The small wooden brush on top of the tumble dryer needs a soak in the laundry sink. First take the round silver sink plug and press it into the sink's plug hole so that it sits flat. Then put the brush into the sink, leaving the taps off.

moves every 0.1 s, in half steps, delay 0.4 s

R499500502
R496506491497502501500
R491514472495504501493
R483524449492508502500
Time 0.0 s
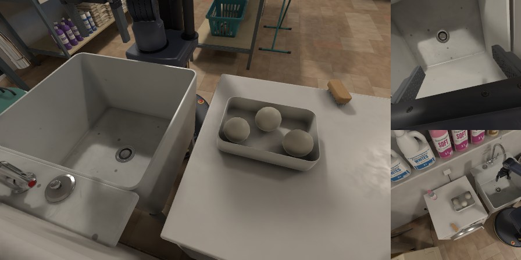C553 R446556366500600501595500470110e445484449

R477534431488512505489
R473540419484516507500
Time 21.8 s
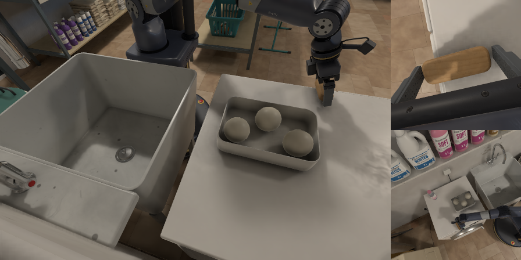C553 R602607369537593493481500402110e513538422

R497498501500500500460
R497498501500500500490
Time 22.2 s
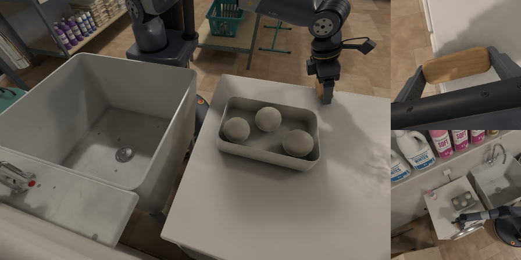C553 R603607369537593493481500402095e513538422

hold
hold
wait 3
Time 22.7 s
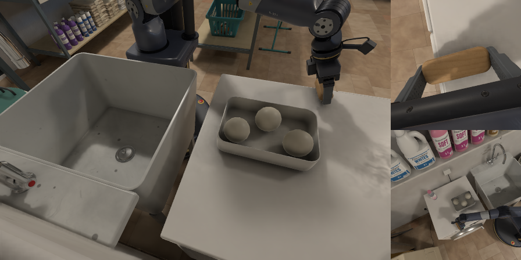C553 R603607369536593493481500402094e513538422

R483480502
R465462505
R438450511
R418454515500500500500
R400458516
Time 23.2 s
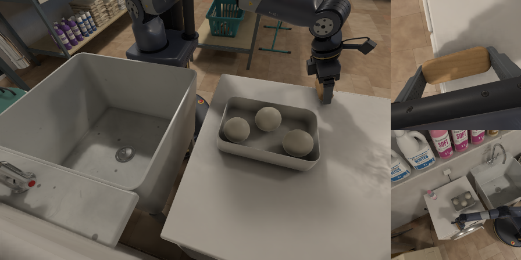C553 R603607369536593493481500402094e513538422

R398466517
R393470517
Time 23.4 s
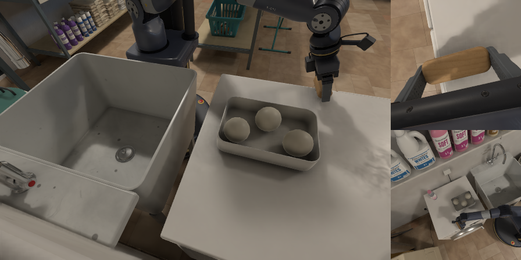C553 R599603369537593493481500402094e511532423

R391472516
R391476513
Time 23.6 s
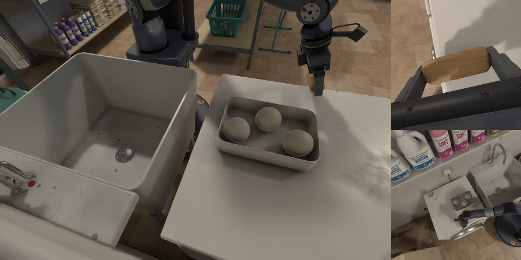C553 R591598371537593492481500402094e504521425

R391478513
R391482513
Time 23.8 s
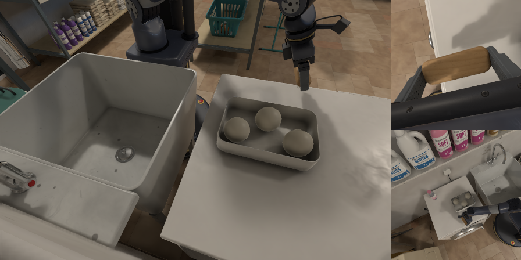C553 R579594372537592492481500402094e496511428

R388484509
R388488507
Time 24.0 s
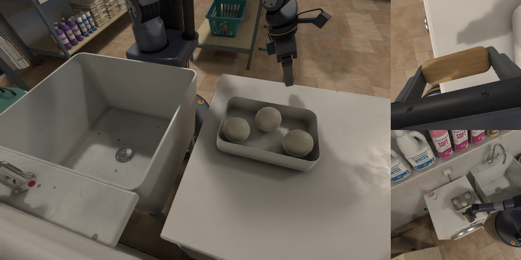C553 R568591374537592492481500402094e489504431

R388490507
R389492505
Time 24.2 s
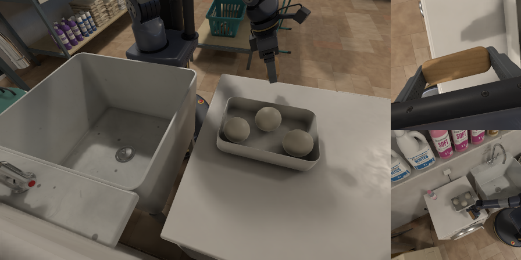C553 R556589375537592492481500402094e481498434

R390498503
R387504499
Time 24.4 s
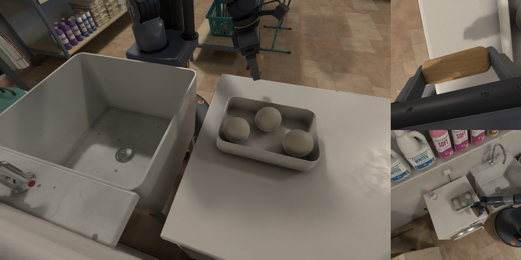C553 R544588377537592492481500402094e474493437

R388508498
R391516497
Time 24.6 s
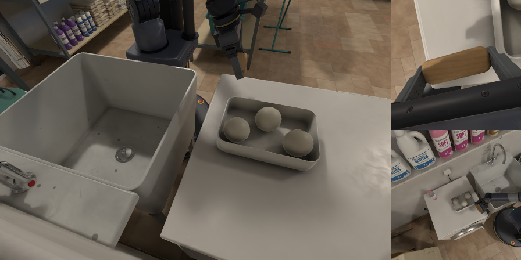C553 R532587377537592492481500402094e467490441

R390524494
R394536492
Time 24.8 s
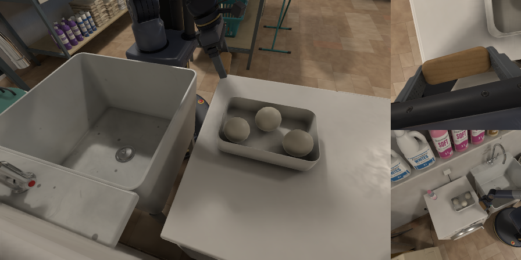C553 R520586378537592492481500402094e461488444

R400546488
R409560486501500503500
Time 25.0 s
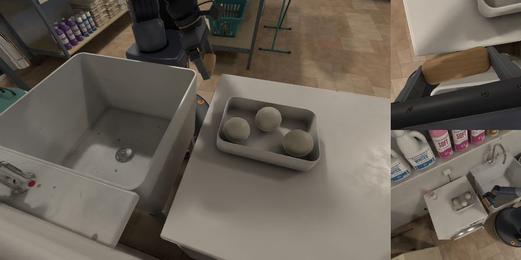C553 R508587377537592493481500402094e457486445

R417572484
R429584487
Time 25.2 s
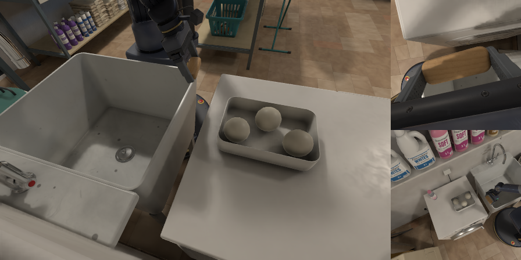C553 R497590377538592492481500402094e453486446

R439592485
R452596486
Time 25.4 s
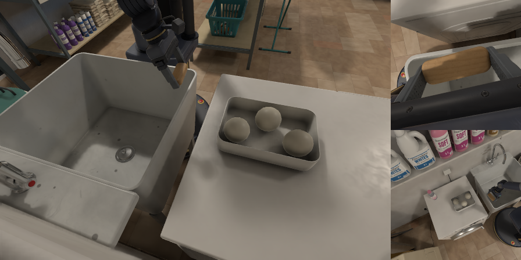C553 R486595376538592493481500402094e451486443

R460600489
R468602491
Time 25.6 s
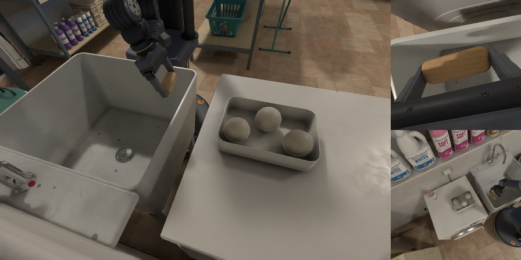C553 R477602374537593493481500402094e449489437

R473606491
R481608493
